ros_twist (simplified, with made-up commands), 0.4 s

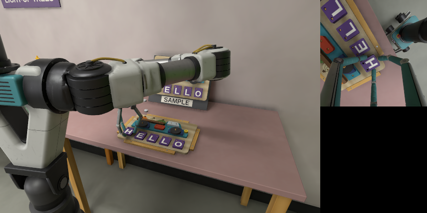R 348 -160 33, 0 0 -100, -28 96 0, 43, tips 0 -30 200, 20 11 198, -26 16 199. Base. Camera -341 -427 546, 87 14 -47, 15 -99 -1

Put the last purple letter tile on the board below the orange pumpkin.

twist: {linear: {x: 0.003, y: -0.001, z: -0.007}, angular: {x: 0.00, y: 0.02, z: 0.00}}
gripper: {position: 0.028}
thumb: {thumb_x: 0.000, thumb_y: 0.000, thumb_z: 0.000}
index: {index_x: 0.000, index_y: 0.000, index_z: 0.000}
middle: {middle_x: 0.000, middle_y: 0.000, middle_z: 0.000}
cmd_vel: {linear: {x: 0.000, y: 0.000}, angular: {z: 0.000}}
